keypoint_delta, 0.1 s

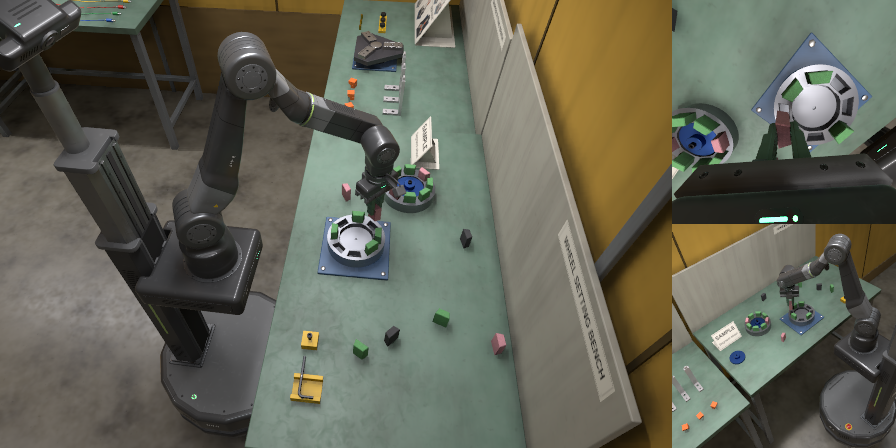R 108 956 844, 0 100 0, -78 0 -62, 17. Base. Camera 1949, 0 77 64, 100 0 0

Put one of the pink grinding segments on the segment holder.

R499522499487500490513500511 B500500500
